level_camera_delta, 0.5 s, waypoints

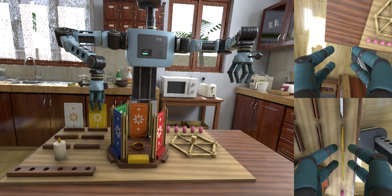R -245 202 727, 0 100 -3, -5 3 100, 18, tips 19 -17 131, 19 17 131, -19 17 131, -19 -17 131. L 469 43 747, 0 100 0, -97 0 -23, 32, tips 19 24 131, 19 -24 131, -19 -24 131, -19 24 131. Base. Camera 347, 1 20 98, 100 -4 0

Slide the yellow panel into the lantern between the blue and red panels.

R501502499500499500489t500507500i500495500m500493500r500507500 L500500500500500500501t500500500i500499500m500499500r500500500 B500500500
